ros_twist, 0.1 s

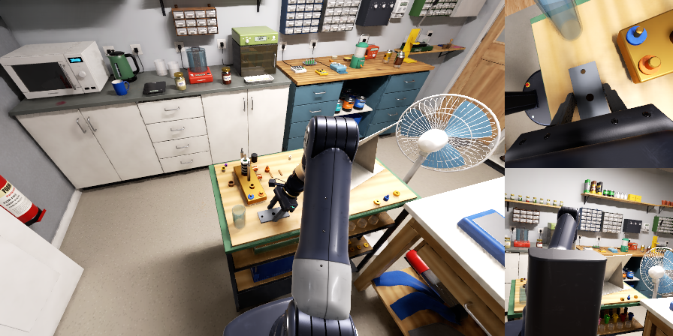R 500 -82 28, -1 47 -88, 100 1 0, 54. Base. Camera 22 132 759, 71 -19 -68, -25 -97 0

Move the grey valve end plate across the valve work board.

twist: {linear: {x: 0.000, y: 0.000, z: 0.000}, angular: {x: 0.00, y: 0.00, z: 0.00}}
gripper: {position: 0.068}
cmd_vel: {linear: {x: 0.000, y: 0.000}, angular: {z: 0.00}}
